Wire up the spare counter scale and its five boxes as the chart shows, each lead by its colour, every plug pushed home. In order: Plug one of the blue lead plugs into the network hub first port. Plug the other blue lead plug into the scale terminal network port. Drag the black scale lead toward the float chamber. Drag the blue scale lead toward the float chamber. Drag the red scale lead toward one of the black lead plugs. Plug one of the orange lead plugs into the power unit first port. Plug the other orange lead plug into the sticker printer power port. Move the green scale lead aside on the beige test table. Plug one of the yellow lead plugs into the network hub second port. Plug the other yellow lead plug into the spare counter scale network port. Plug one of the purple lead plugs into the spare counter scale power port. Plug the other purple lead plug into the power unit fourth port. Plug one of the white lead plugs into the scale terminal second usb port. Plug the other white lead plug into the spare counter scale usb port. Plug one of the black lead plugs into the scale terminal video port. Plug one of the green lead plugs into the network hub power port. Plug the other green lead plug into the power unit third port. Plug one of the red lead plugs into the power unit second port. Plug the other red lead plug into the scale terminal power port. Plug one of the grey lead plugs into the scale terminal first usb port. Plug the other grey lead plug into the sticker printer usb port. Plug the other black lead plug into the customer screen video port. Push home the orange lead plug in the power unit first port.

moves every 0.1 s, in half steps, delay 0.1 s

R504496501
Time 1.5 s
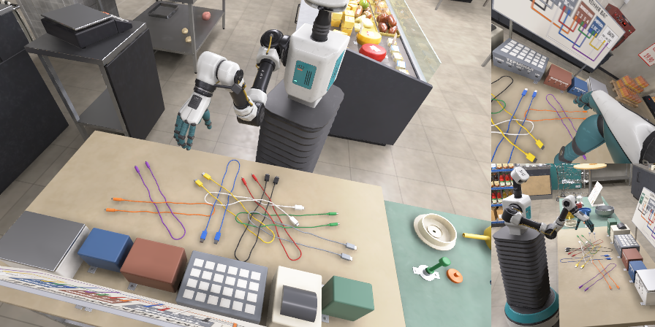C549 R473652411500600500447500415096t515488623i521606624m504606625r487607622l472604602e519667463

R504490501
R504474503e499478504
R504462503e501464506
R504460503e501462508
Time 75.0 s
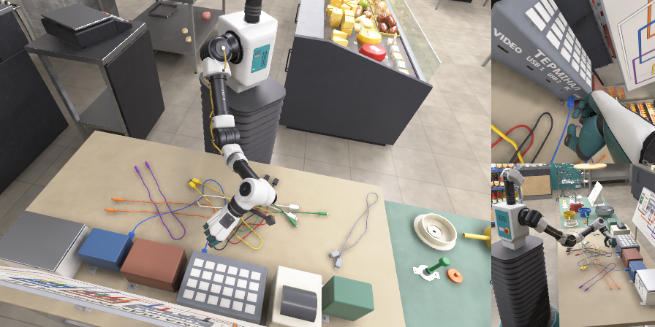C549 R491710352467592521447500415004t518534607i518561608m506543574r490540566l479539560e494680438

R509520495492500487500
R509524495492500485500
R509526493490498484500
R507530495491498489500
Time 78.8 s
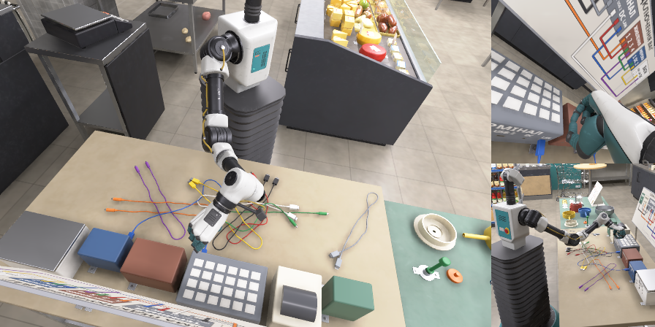C549 R481689332468594488450473418000t517539606i519551607m506544568r490541560l479540555e487675433

R474450458484500510500
R480444471484500510500
R488434486485500508500
R494428499487500506500
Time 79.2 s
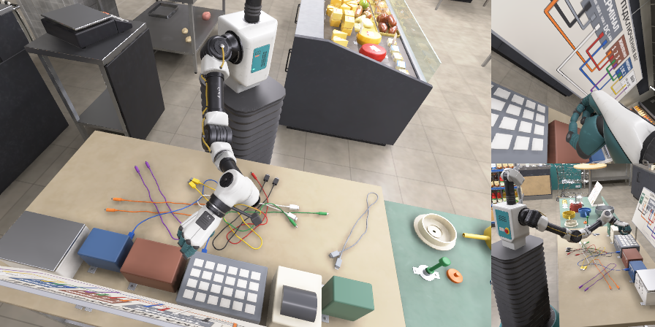C549 R475677323462590478452460422000t517539606i519551607m506544568r490541560l479540555e487669428

R501428508489500507500
R504436513491500505500
R506448513493500503500
R505468511
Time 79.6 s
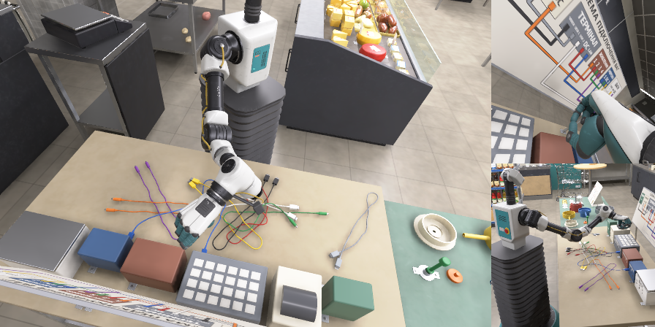C549 R476665324459587473453454424000t517539606i519551607m506544568r490541560l479540555e487668427

hold
hold
hold
R508514515505498497500i500499500m500500501r500500501
R516534529511498493500t500498500i500504500m500500502r500500502l500500502
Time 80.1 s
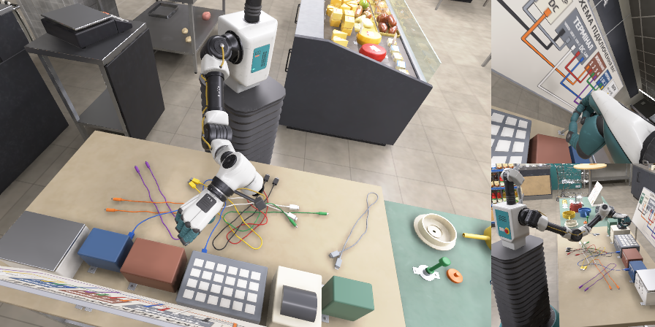C549 R476663325459587472453453425000t517539606i519551607m506544568r490541560l479540555e487667427

R524556542518498490500t500495501i499509501m500500502r500498503l501498503
R529568549522496489500t500494501i499510501m500500502r500498504
R533578553524494487500m500500502r500499503l500499503
R535580551526494486500t500498500m500500502
